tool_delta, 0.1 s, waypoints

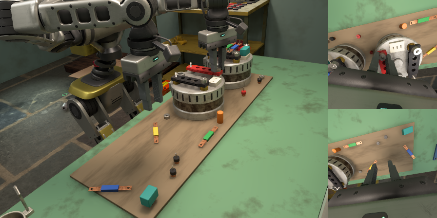R -57 306 548, 0 100 0, -59 0 -81, 31. L 136 349 810, 0 100 0, -88 0 -48, 19. Base. Camera 1338, -5 52 85, 99 10 0

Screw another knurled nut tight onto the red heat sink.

R500500500501500499501 L500499500500500501510
